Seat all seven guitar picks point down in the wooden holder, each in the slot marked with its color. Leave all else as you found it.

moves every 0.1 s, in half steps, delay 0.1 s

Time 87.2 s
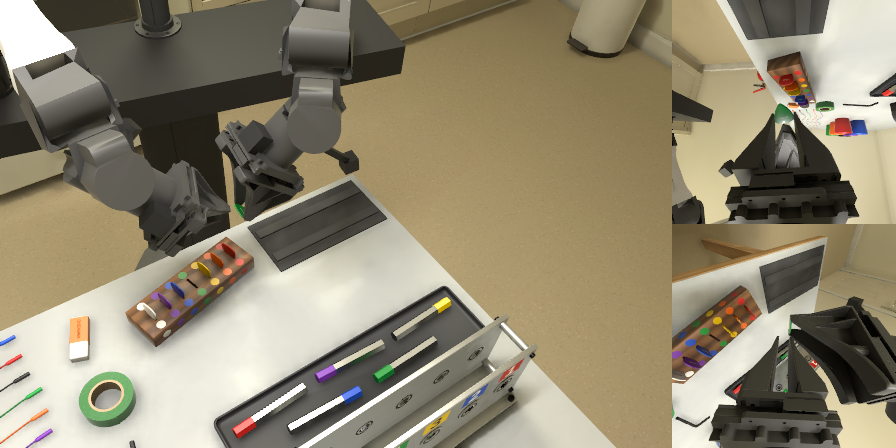C549 R474651379572568512563428529014 L476654382437571468547502412026

hold
hold
hold
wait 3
R506504506
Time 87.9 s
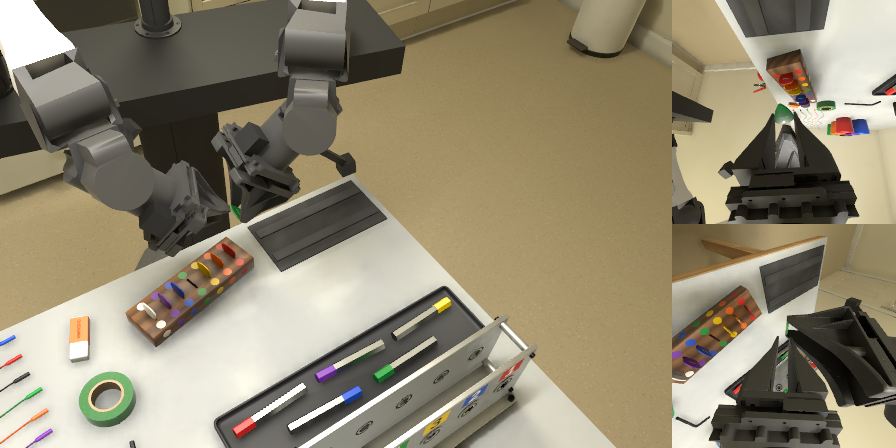C549 R474651380572568513563428529014 L475654381437571468547502412026

R509506510502498501500
R512512515
R516516516
R515518511
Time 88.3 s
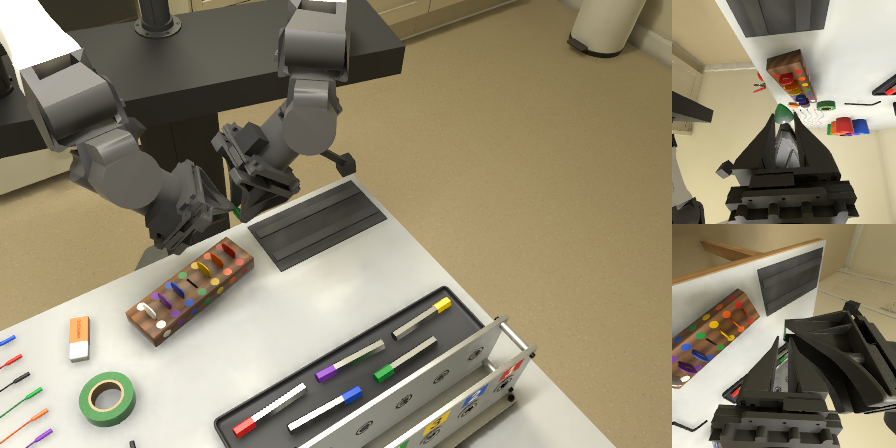C549 R476652382572568513563428529014 L475654381437571468547502412026

R513514506
R505510504
R501508503
hold
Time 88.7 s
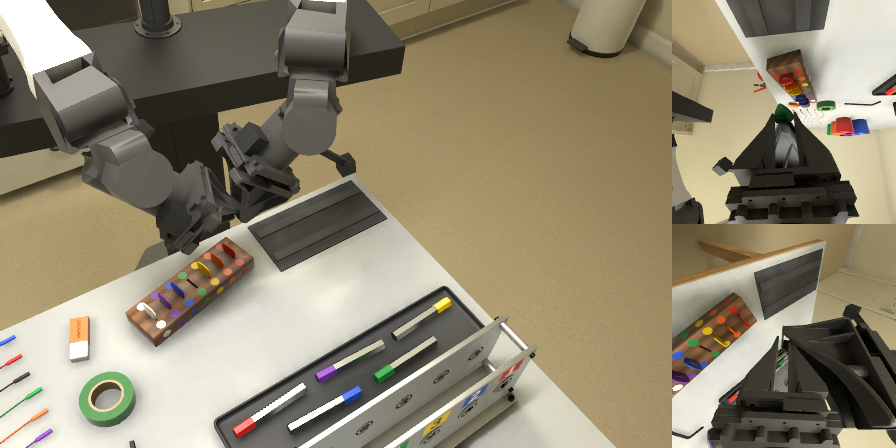C549 R477653382572568513562427529014 L475654381437571468547502412026

hold
R501506503502500501486
hold
hold
hold
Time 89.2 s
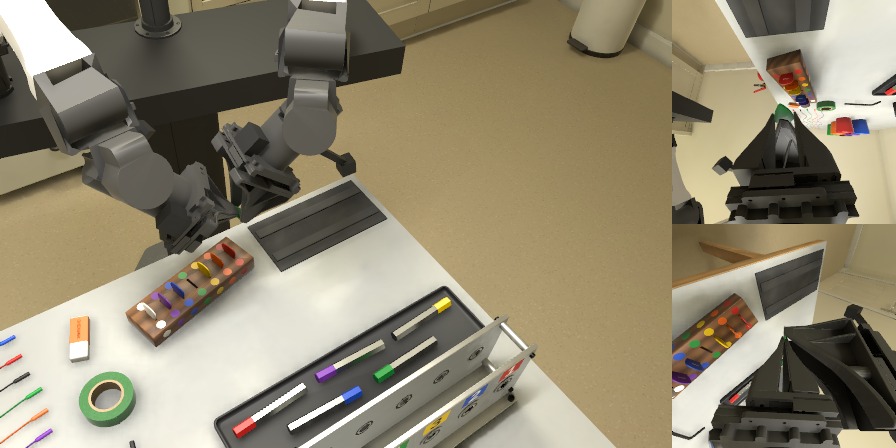C549 R477653382572568514563428529001 L475654381437571468547502412026

hold
hold
L496504499500502500510
hold
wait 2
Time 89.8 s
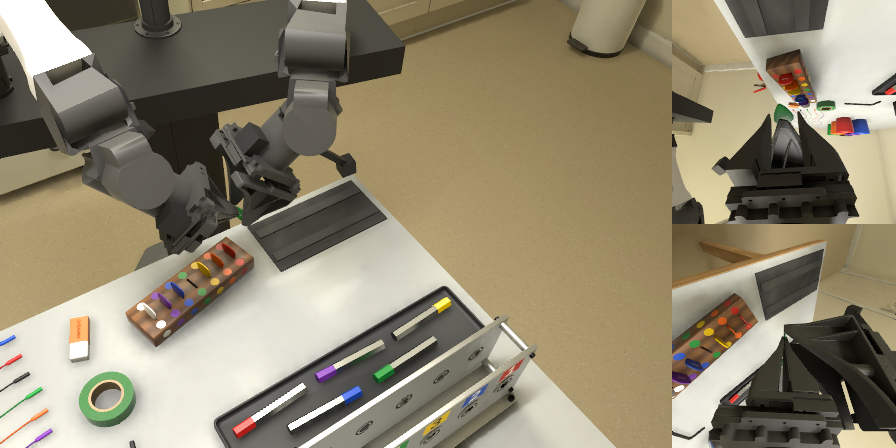C549 R477653382572568513563428529001 L475654381437571468547502412036

R502504501 L499500502
R500504500 L505494504
R498506499497498501500 L511486510502498501500
R491510495490496503500 L526476517507492498500
R483518488478492509500 L542470533512480496500
R475526481462488519500 L553472554522466491500
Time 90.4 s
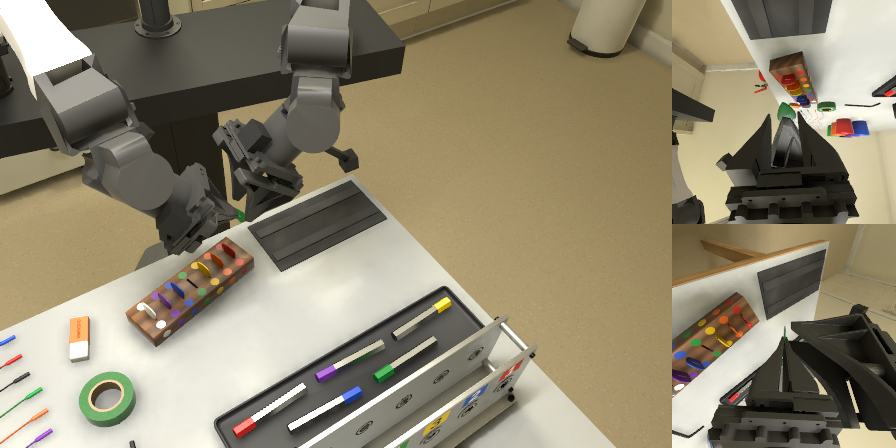C549 R476655381571569512563430533001 L479652384439573469550505413036

R466526469449484527500 L558480571529454489500
R462522464442478533500 L556488576532446486500
R460514463441474537500 L556496583532440486500
R457506460443472538500 L559498588531438483500
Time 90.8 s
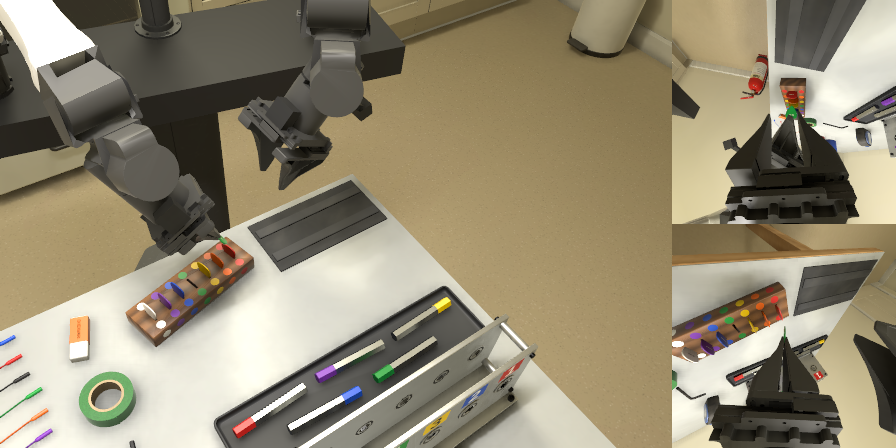C549 R469661375556583494569459560001 L489649397456584468575514435036

R460502461450474536500 L557500593529436484500
R470504469463480528500 L551500593525436483500
R482512479476488519500 L547502598523434482500
R494518485489494509500 L547502596519434481500
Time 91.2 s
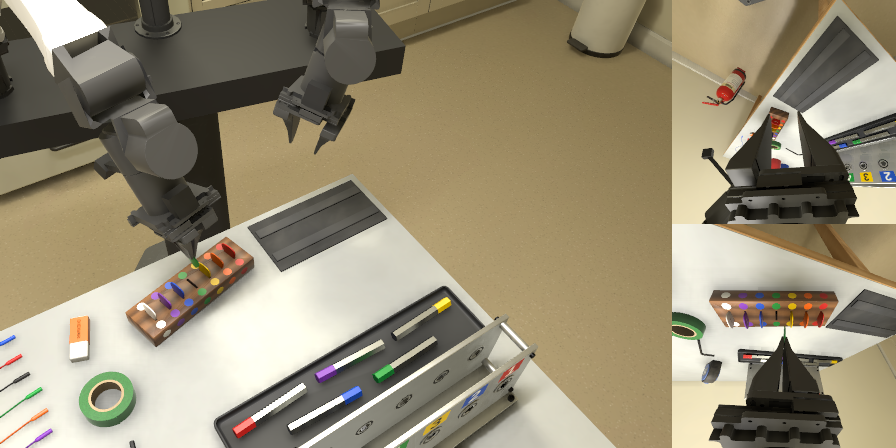C549 R462663369539589475563494577001 L500649415479593471596514476036

R504522489 L549504599515434480500
R506524496 L544506595512438479500
R506522500 L537506582508446482500
L527502558505460487500
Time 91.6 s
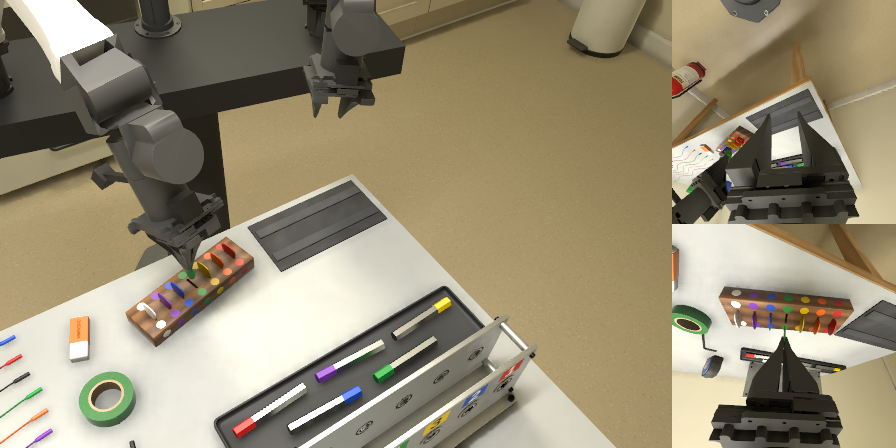C549 R462666367537589473562498578001 L509650435504597478598500519036

L516500535501476492500
hold
L504500508501496498500
hold
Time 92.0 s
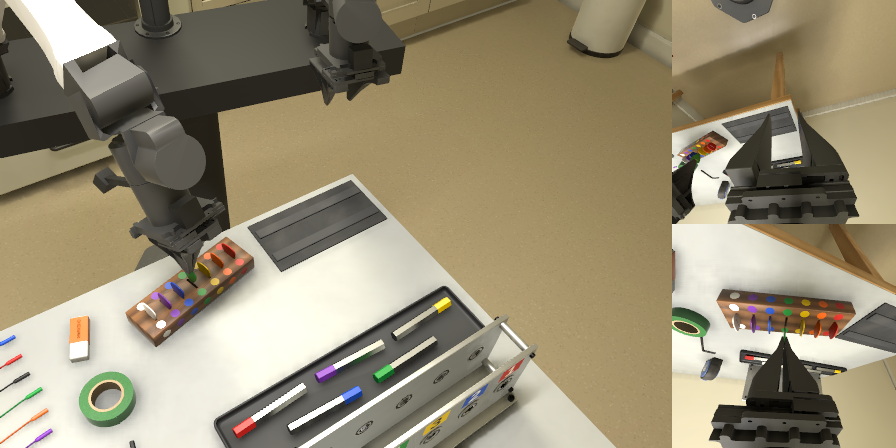C549 R462667367537589473562498578001 L511651441512597481594495533036

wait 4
R501506503
R501508504500498500500
R499512504
R498514506
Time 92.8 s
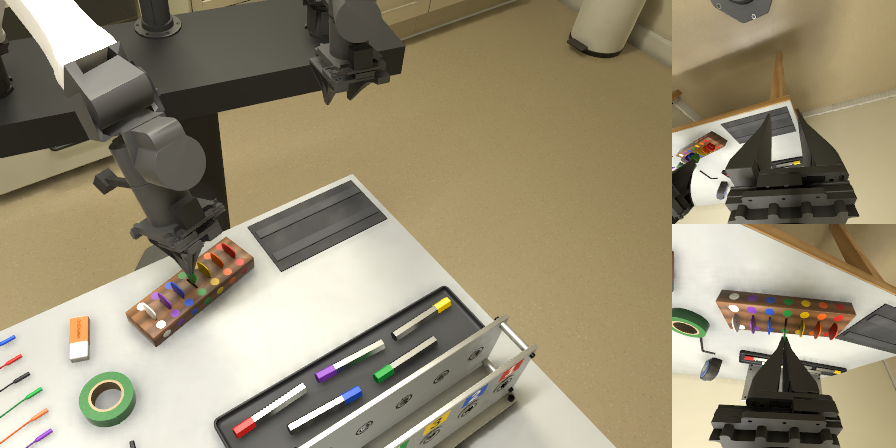C549 R462668367537589473562498579001 L511651441512597481594495533036

R502510505
R501510503
R502510501
R501514503
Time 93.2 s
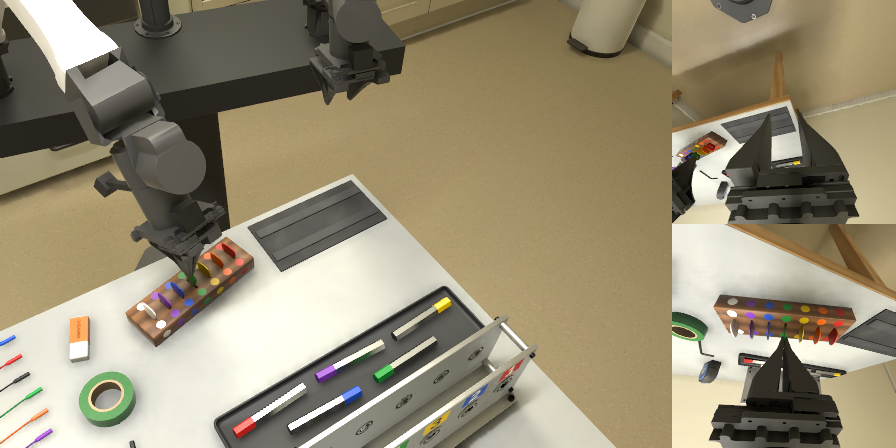C549 R462670367537589473562498579001 L511651441512597481594495533036

R501518504
R499520504
R499520502
R501516503
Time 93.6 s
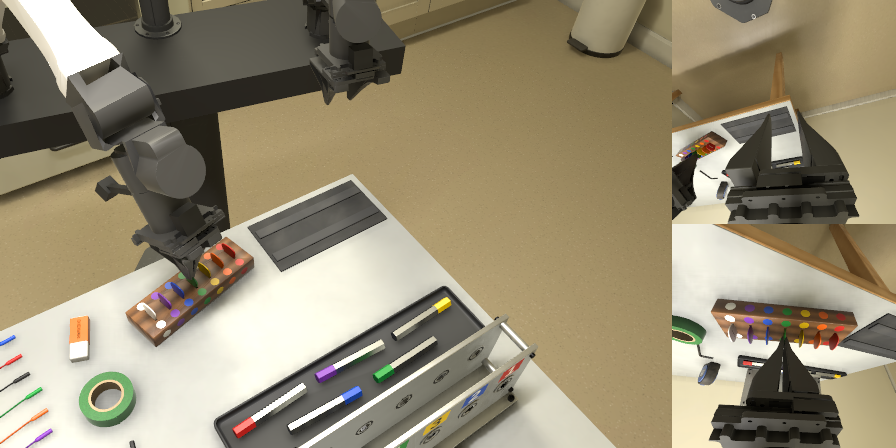C549 R462672367538588472562498579001 L511651441512597481594495533036

hold
hold
hold
hold
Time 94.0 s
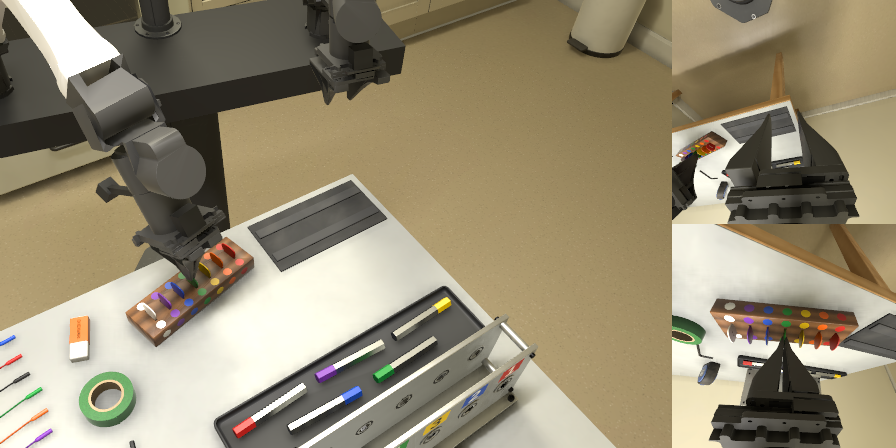C549 R462671367538588472562498579001 L511651441512597481594495533036

hold
R499514504502500501513
hold
hold
hold
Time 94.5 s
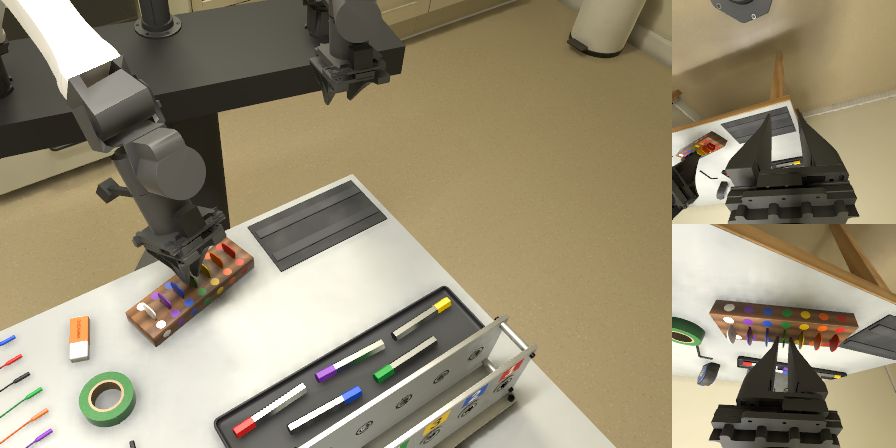C549 R462672367538588472562498579014 L511651441512597481594495533036

R499508504
R499502504
R496492505
R494478506
R492462510
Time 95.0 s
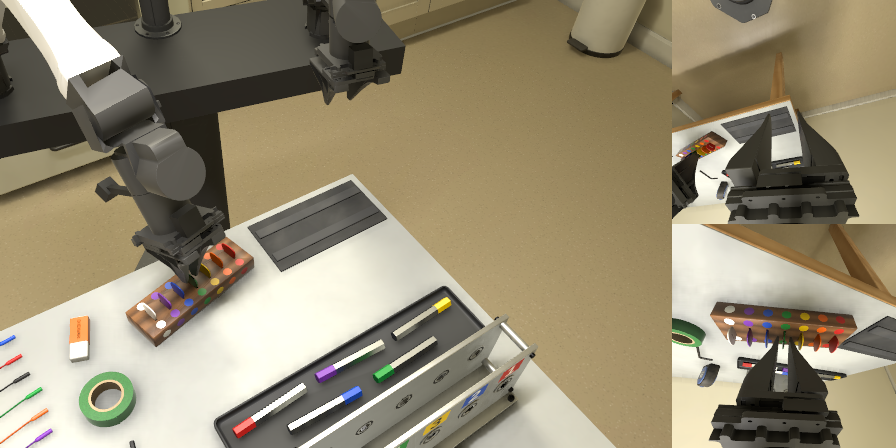C549 R461671368537589473562498579014 L511651441512597481594495533036

R488448511
R475440517497500497526
R455438527
R437440538
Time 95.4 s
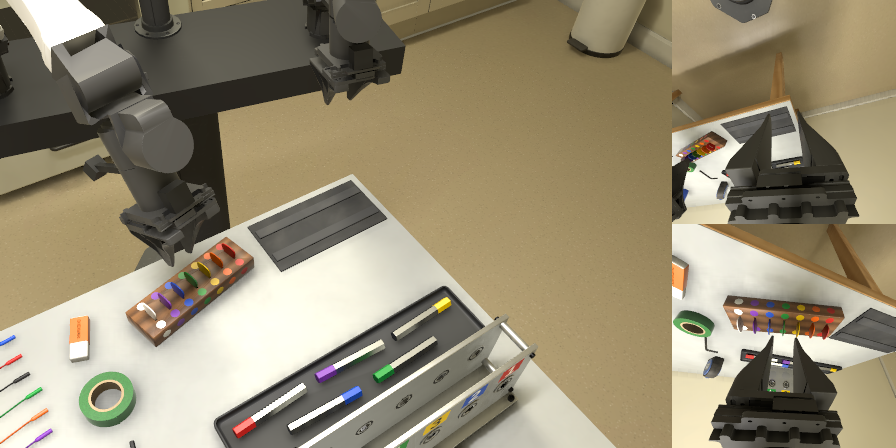C549 R456661371538588472562498579040 L511651441512597481594495533036

R427446541
R433458541
R452472534
R473484523
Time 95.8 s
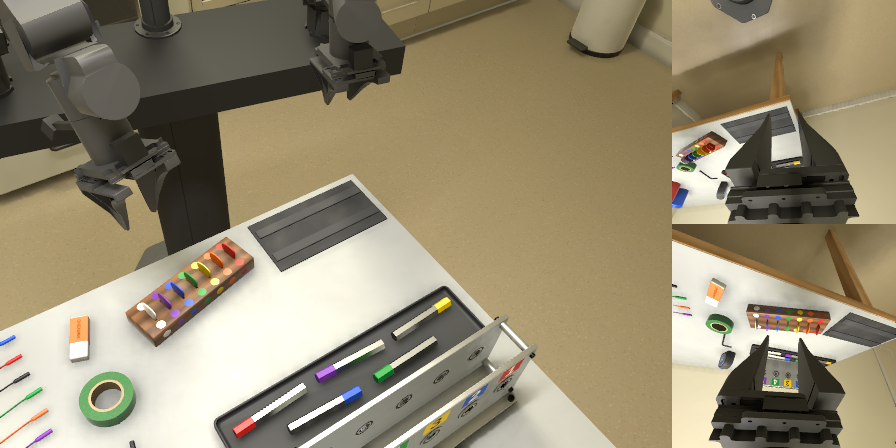C549 R444653378538588472562498578040 L511651441512597481594495533036

R487492513
hold
hold
hold
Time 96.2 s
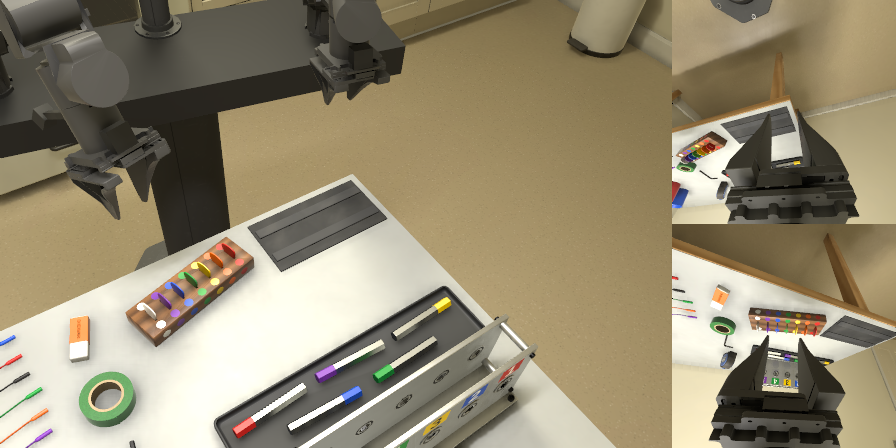C549 R443652380538588472562498578040 L511651441512597481594495533036

hold
hold
hold
hold
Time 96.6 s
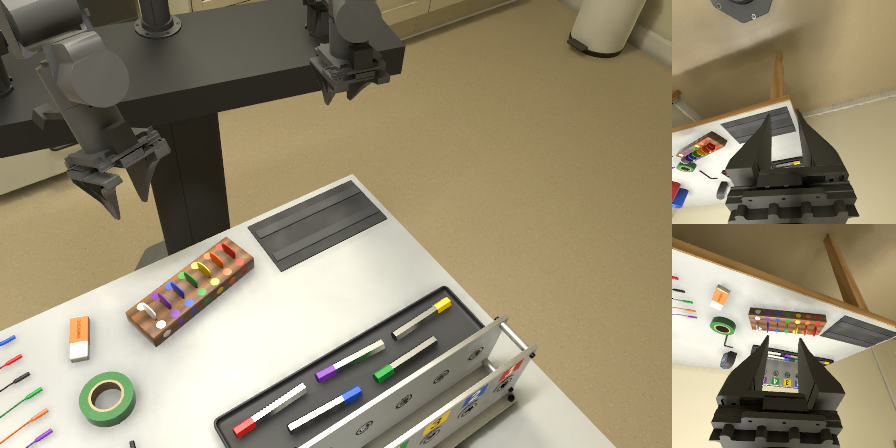C549 R443652380538588472562498578040 L511651441512597481594495533036

hold
hold
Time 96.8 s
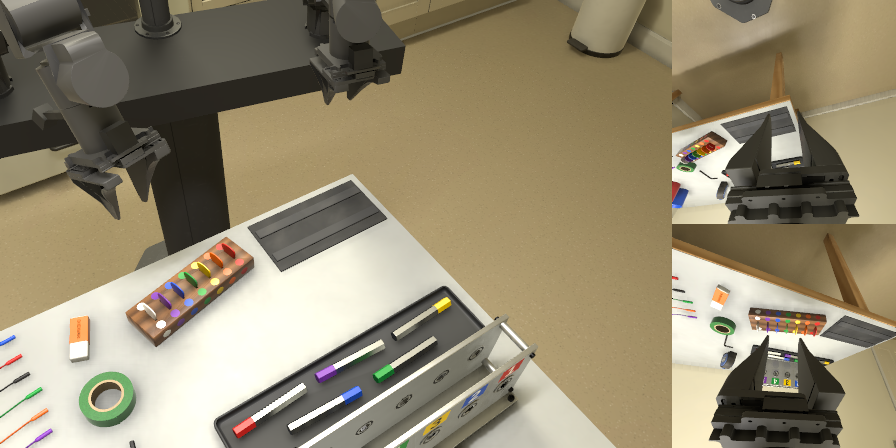C549 R443652380538588472562498578040 L511651441512597481594495533036

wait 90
R497496501
hold
R497496501
hold
hold
hold
hold
hold
hold
hold
hold
hold
hold
hold
hold
hold
hold
hold
hold
hold
hold
hold
hold
hold
hold
hold
hold
hold
hold
hold
hold
hold
hold
hold
hold
hold
hold
hold
hold
hold
hold
hold
hold
hold
hold
hold
hold
hold
hold
hold
hold
hold
hold
hold
hold
hold
hold
done
